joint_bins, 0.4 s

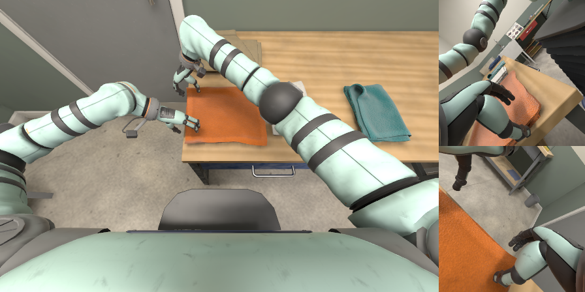R joints 83 -1 -38 42 90 -96 -14, 559 114 838, 0 -25 -97, 0 97 -25, 52, tips 13 7 105, 18 72 106, 3 72 105. L joints 43 63 -43 121 114 -58 -28, 392 111 838, 0 -25 -97, 0 97 -25, 53, tips 13 -7 105, 18 -72 106, 3 -72 105. Torso joints 192. Base. Head 0 57. Camera 157 2 1284, 37 0 -93, 0 -100 0

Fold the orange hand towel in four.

126 127 127 125 126 132 124 169 128 128 128 128 128 128 128 128 128 127 127 126 125 128 127 126 173 128 128 128 128 128 128 128 128 128 128 128 128 128 128 128
